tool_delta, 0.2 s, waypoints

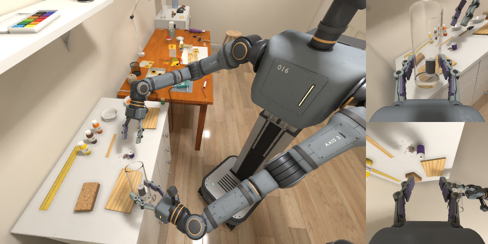R -223 607 452, -18 76 -63, 94 -6 -34, 62. L -142 615 223, -85 9 52, 52 34 79, 60. Camera 743, 1 74 67, 100 -2 0

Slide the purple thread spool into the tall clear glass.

R530482502505511496500 L501500500500500500490
